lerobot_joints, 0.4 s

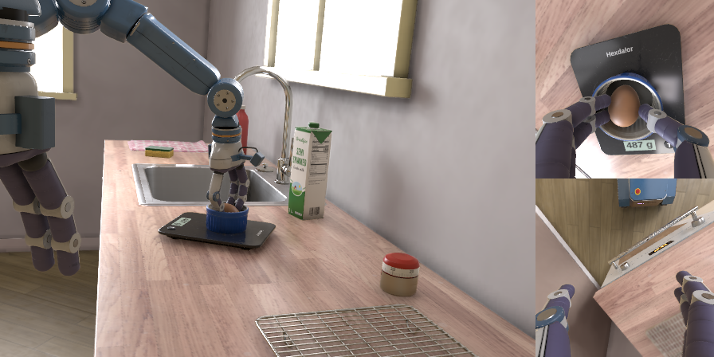R joints 133 0 64 0 -68 -90, 659 -225 204, 0 0 -100, 0 100 0, 126, tips 0 -75 146, 12 74 147, -12 74 147. L joints 125 37 65 -32 -51 62, 590 551 65, 3 13 -99, -26 -96 -13, 34, tips 0 26 145, 12 -25 146, -12 -26 146. Torso joints 788. Camera 907 -514 366, -21 96 -21, 97 23 7
{"right_j1.pos": 132.8, "right_j2.pos": 0.0, "right_j3.pos": 64.0, "right_j4.pos": 0.1, "right_j5.pos": -67.9, "right_j6.pos": -90.1, "right_grip.pos": 100, "right_thumb_x.pos": 0.0, "right_thumb_y.pos": -74.9, "right_thumb_z.pos": 145.6, "right_index_x.pos": 11.5, "right_index_y.pos": 73.6, "right_index_z.pos": 146.7, "right_middle_x.pos": -11.5, "right_middle_y.pos": 73.6, "right_middle_z.pos": 146.7, "left_j1.pos": 124.5, "left_j2.pos": 37.5, "left_j3.pos": 64.8, "left_j4.pos": -32.4, "left_j5.pos": -51.5, "left_j6.pos": 61.6, "left_grip.pos": 27, "left_thumb_x.pos": 0.0, "left_thumb_y.pos": 26.0, "left_thumb_z.pos": 144.8, "left_index_x.pos": 11.5, "left_index_y.pos": -25.3, "left_index_z.pos": 145.8, "left_middle_x.pos": -11.5, "left_middle_y.pos": -25.7, "left_middle_z.pos": 145.8, "t1.pos": 788.5}

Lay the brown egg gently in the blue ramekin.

{"right_j1.pos": 132.7, "right_j2.pos": 0.0, "right_j3.pos": 63.7, "right_j4.pos": 0.1, "right_j5.pos": -68.1, "right_j6.pos": -90.1, "right_grip.pos": 100, "right_thumb_x.pos": 0.0, "right_thumb_y.pos": -74.9, "right_thumb_z.pos": 145.6, "right_index_x.pos": 11.5, "right_index_y.pos": 73.6, "right_index_z.pos": 146.8, "right_middle_x.pos": -11.5, "right_middle_y.pos": 73.6, "right_middle_z.pos": 146.8, "left_j1.pos": 124.3, "left_j2.pos": 37.4, "left_j3.pos": 64.4, "left_j4.pos": -32.1, "left_j5.pos": -51.6, "left_j6.pos": 61.5, "left_grip.pos": 35, "left_thumb_x.pos": 0.0, "left_thumb_y.pos": 30.5, "left_thumb_z.pos": 144.8, "left_index_x.pos": 11.5, "left_index_y.pos": -29.3, "left_index_z.pos": 146.9, "left_middle_x.pos": -11.5, "left_middle_y.pos": -32.0, "left_middle_z.pos": 146.7, "t1.pos": 788.4}
